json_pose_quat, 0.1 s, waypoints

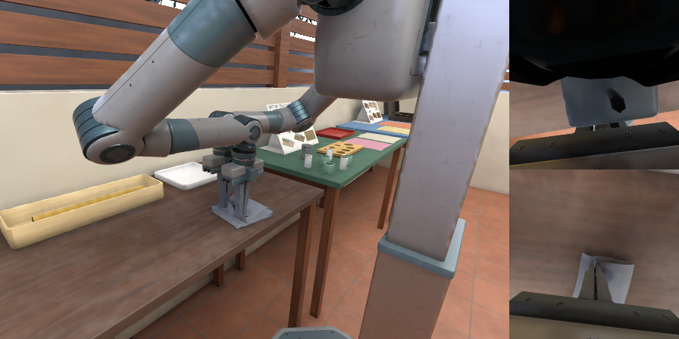R 424 60 28, -5 1 -100, -3 -100 0, 3. L 338 77 29, 4 0 -100, -3 -100 0, 4. Base. Camera -155 619 430, 60 -73 -33, -76 -65 4
{"right": {"position": [0.424, 0.060, 0.028], "rotation": [0.002, -1.000, 0.013, 0.023], "gripper": 0.003}, "left": {"position": [0.338, 0.077, 0.029], "rotation": [0.001, 1.000, -0.014, 0.022], "gripper": 0.004}, "base": [0.000, 0.000, 0.000]}

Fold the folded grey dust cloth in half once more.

{"right": {"position": [0.427, 0.063, 0.024], "rotation": [0.005, -1.000, 0.016, 0.024], "gripper": 0.024}, "left": {"position": [0.340, 0.081, 0.025], "rotation": [-0.002, 1.000, -0.014, 0.022], "gripper": 0.024}, "base": [0.000, 0.000, 0.001]}
